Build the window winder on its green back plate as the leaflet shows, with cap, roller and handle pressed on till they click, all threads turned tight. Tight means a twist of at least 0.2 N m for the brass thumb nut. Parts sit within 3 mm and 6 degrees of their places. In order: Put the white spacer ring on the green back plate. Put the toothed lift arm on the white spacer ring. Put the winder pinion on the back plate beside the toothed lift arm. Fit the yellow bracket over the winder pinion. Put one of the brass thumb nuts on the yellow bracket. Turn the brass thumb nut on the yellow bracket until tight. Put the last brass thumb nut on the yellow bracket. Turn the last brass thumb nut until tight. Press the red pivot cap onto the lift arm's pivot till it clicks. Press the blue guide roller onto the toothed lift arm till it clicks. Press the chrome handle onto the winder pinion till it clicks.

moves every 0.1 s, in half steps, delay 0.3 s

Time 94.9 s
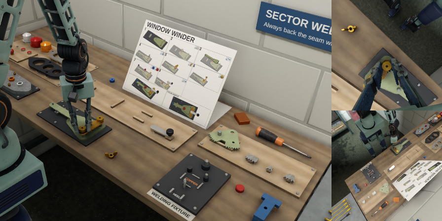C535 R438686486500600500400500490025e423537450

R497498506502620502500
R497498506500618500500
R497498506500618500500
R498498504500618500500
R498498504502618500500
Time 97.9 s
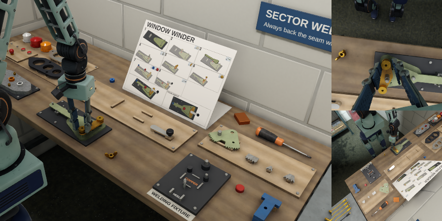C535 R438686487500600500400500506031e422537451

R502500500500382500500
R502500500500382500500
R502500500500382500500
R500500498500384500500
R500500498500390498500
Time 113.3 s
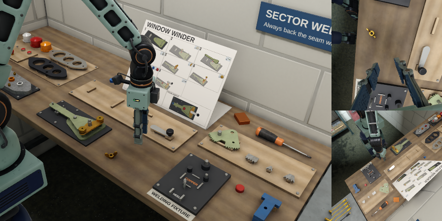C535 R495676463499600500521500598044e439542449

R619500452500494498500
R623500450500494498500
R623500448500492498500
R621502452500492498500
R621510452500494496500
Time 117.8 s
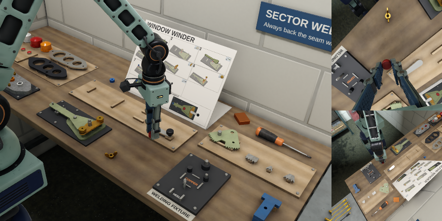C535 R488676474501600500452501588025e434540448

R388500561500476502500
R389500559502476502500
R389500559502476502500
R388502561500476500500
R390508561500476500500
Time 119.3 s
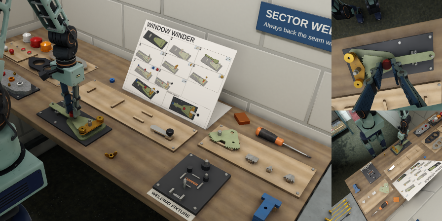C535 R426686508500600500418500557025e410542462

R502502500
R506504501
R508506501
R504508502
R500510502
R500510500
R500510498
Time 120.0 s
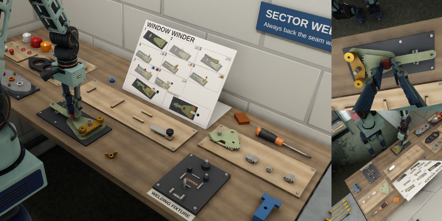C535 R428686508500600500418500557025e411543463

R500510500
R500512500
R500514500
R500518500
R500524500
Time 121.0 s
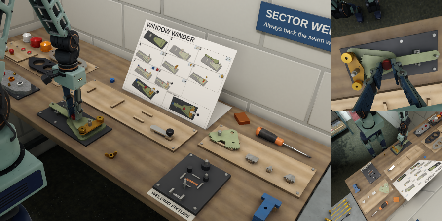C535 R428689508500600500418500557025e412544464

hold
R500498500500500500510
R500498500500500500508
hold
hold
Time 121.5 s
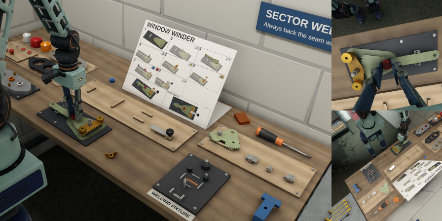C535 R428689508500600500418500557027e412544464

R500496500
R502472504
R505448514500498498507
R516444554502494498500
R528454595504490496500
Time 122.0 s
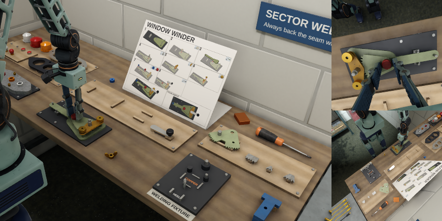C535 R428686509500600500418500557033e411542463

R538472620506488497500
R537488626506488497500
R535496625506488497500
R537500628508488497500
R538502624508488497500
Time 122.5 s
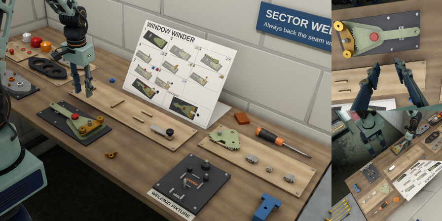C535 R435676533503600504413500549040e413547468

R537502626510488497500
R537510628510486497500
R536520621508488497500
R530536599508490497500
R522548572508492497500
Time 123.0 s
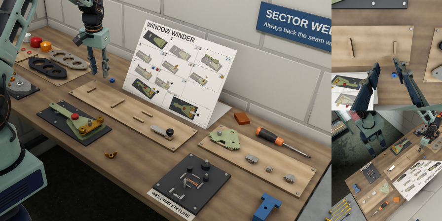C535 R446676568504599510408500538040e419568485

R513548539
R505540516
R501522506
hold
R500500500
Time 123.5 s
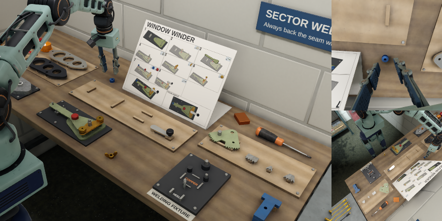C535 R451687584505599514406500533040e423591494

hold
R500504500
R504518498
R506532497
R506534497
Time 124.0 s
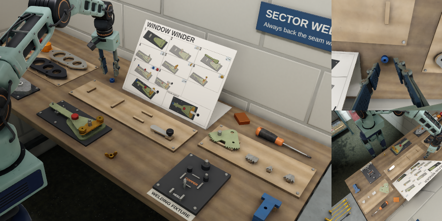C535 R451688585505599515406500533040e423591494

R502526498
R500514500
R500506500500500500474
R500502500
hold
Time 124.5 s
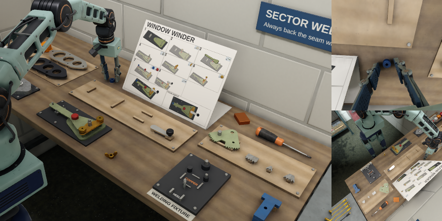C535 R452695584505599515406500533040e424594495

hold
hold
hold
R500496500500500500492
R498472498
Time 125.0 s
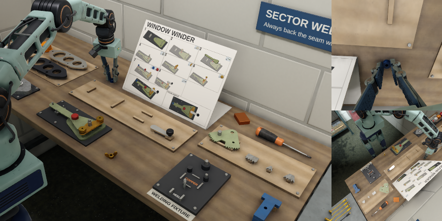C535 R452696584505599515406500533021e424594495

R495444494500498500500
R476418472500496500500
R454414448500494500500
R434434424498490500500
R421464409498488500500
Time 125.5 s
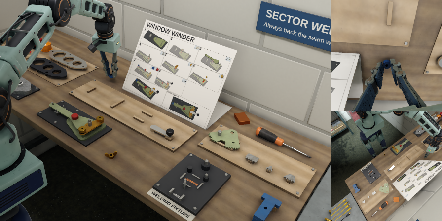C535 R450685582505599515405500532021e423583492

R416488403498486502500
R416498401496486502500
R414502398496488502500
R412504398498488500500
R416506403498488500500
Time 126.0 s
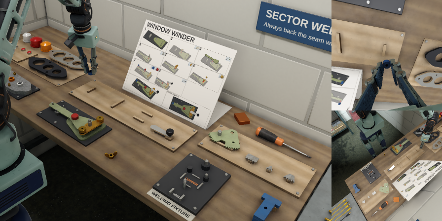C535 R429675558503599517402500521021e413555476

R418514405496488502500
R431524420496488502500
R447534439498490500500
R469538463
R487534485
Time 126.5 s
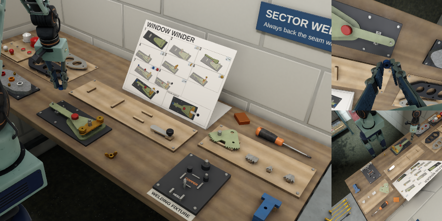C535 R407678533502599516400500510021e403542463

R496522496
hold
hold
hold
hold
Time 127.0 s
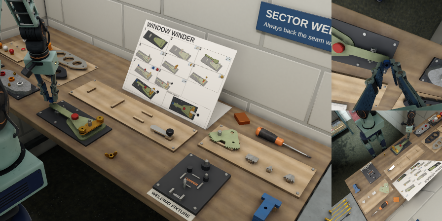C535 R402685528501599516400500508021e401544465

R502502502
R504504502
R502508500
R500510500
R500510500
R500510500
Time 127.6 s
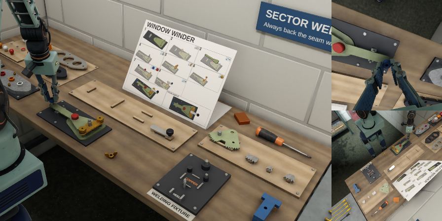C535 R403685528501599516400500508021e402544466

R500510500
R500510500
R500510500
R500510500
R500514500
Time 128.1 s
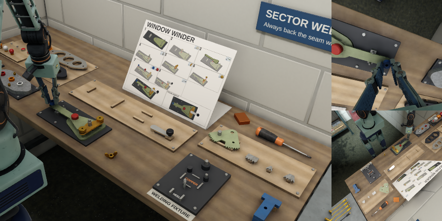C535 R403688528501599516400500508021e401546468

R500518500
R500522500
R500524500
R500502502
hold
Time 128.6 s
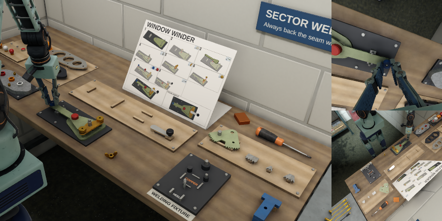C535 R403689528501599516400500508021e401546468

hold
R500502500
hold
hold
R500502500500500500510
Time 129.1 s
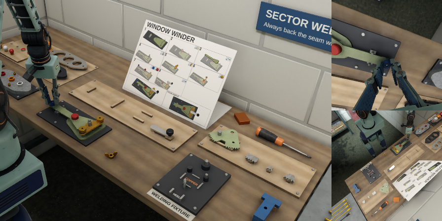C535 R403689528501599516400500508021e401546468

R500502498500500500508
hold
hold
R502494500
R504472500500498500500
R514452495498494500513
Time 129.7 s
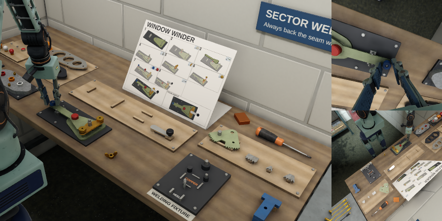C535 R403689528501599516400500508029e401546468

R550446484496486500500
R584454475496476502500
R607472469496470502500
R613488466494468499500
R617498464492466497500
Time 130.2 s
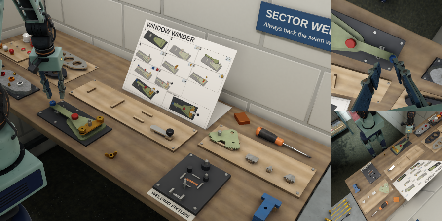C535 R413678525500599514400500497042e410540459

R615500466494466497500
R617500466494466497500
R617500464494466497500
R617502464494466497500
R615502466494466497500
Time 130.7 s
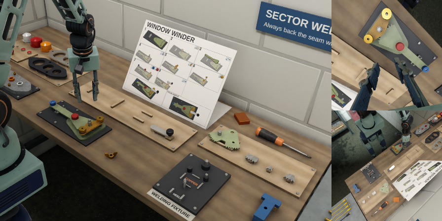C535 R444676515497600508406500466042e429541453

R615500466494466496500
R615500466496466496500
R613504466496468496500
R607512467496470496500
R591522474496474496500
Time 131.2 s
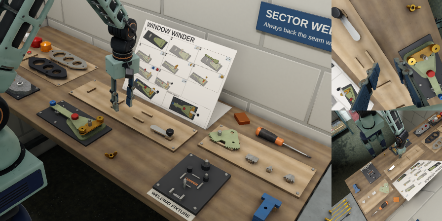C535 R476676505497600503422499438042e446546448

R568528480496480496500
R537528489498488496500
R514526497
R504516498
hold
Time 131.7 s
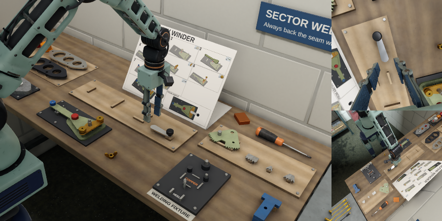C535 R498682499499600499437499422042e457554446

hold
R500502502
R500522502
R500540500
R498542500500498500500
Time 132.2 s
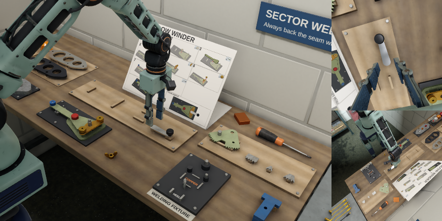C535 R498684498500600499437499422042e458555447

R500530502
R498518500
R500508500
hold
hold
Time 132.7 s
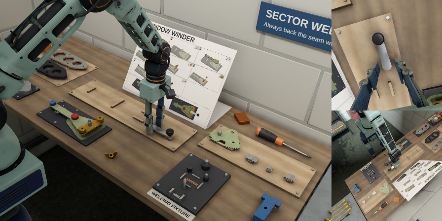C535 R498693499500600499438499422042e461560450

R500500500500500500474
hold
hold
hold
hold
hold
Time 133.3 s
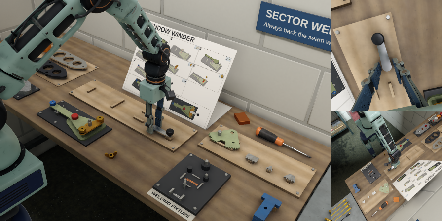C535 R498693499500600499438499422024e461560450

R498484500500500500491
R496456500
R482432498
R456422496
R430430496
